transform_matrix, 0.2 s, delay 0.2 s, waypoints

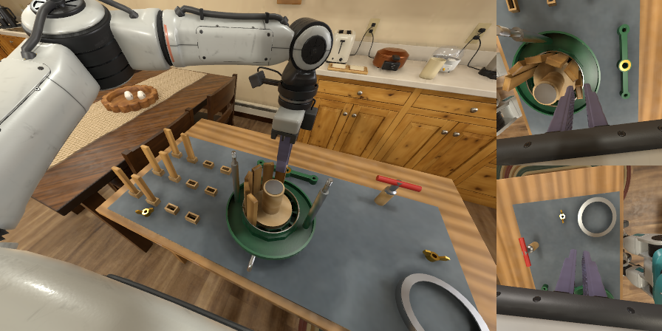R 380 -330 313, 0 0 -100, -93 36 0, 12. L 476 31 200, 0 0 -100, 99 -11 0, 19. Base. Head 17 46. Camera 147 24 520, 67 21 -72, 29 -96 0
right matrix: -0.356 -0.935 -0.003 0.380 -0.935 0.356 0.001 -0.330 0.000 0.003 -1.000 0.313; gripper: 0.012
left matrix: 0.105 0.994 -0.004 0.476 0.994 -0.105 -0.004 0.031 -0.005 -0.004 -1.000 0.200; gripper: 0.019
base: 0.000 0.000 0.000
head: 0.299 0.800

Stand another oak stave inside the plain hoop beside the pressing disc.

right matrix: -0.355 -0.935 -0.018 0.380 -0.935 0.355 0.001 -0.329 0.005 0.017 -1.000 0.314
left matrix: 0.112 0.994 0.003 0.471 0.994 -0.112 -0.001 0.082 -0.001 0.003 -1.000 0.240
